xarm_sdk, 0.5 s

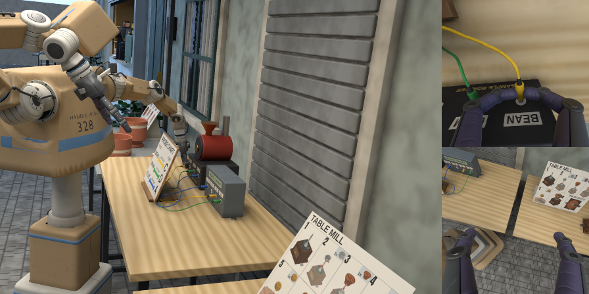R 288 -259 468, 48 35 -81, 67 -74 7, 126, tips 0 -74 146, 0 74 147. L 214 781 55, 20 10 -97, -45 89 0, 7, tips 0 19 130, 0 -4 130. Base. Camera 760 -1346 710, -17 96 -23, 98 20 9
right.set_servo_cartesian([288.1, -259.4, 468.0, 175.0, -36.0, 44.9])
right.set_gripper_position(850)
right.move_thumb(0.0, -74.4, 146.1)
right.move_index(0.0, 73.6, 146.7)
left.set_servo_cartesian([213.6, 781.3, 55.3, -179.7, 13.1, -153.4])
left.set_gripper_position(44)
left.move_thumb(0.0, 18.8, 129.6)
left.move_index(0.0, -4.4, 130.0)
base.move(0.0, 0.0, 0.0)

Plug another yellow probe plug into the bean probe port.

right.set_servo_cartesian([288.1, -259.2, 468.0, 175.0, -36.0, 44.9])
left.set_servo_cartesian([219.1, 785.2, 55.1, -179.8, 13.3, -153.5])
left.set_gripper_position(0)
left.move_thumb(0.0, 3.1, 120.1)
left.move_index(0.0, 19.1, 109.5)
